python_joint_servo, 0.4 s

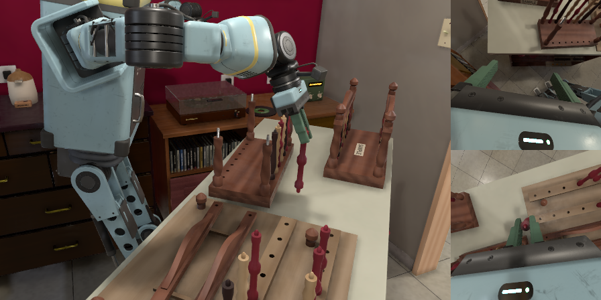R joints 119 60 -115 106 -107 73 -103, 512 -385 249, 37 -20 -91, -48 -88 0, 16. L joints 127 103 -110 136 96 -60 -7, 339 350 296, 49 -42 -77, -64 -77 0, 110. Torso joints 513. Base. Camera 265 -1178 585, 7 90 -42, 100 -7 2
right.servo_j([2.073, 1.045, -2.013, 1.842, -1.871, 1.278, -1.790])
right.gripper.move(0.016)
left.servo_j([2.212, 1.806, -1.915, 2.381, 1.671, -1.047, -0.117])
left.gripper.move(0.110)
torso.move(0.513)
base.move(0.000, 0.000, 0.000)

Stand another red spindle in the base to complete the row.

right.servo_j([2.063, 0.859, -1.995, 1.909, -1.863, 1.325, -1.576])
right.gripper.move(0.000)
left.servo_j([2.215, 1.808, -1.911, 2.384, 1.673, -1.049, -0.116])
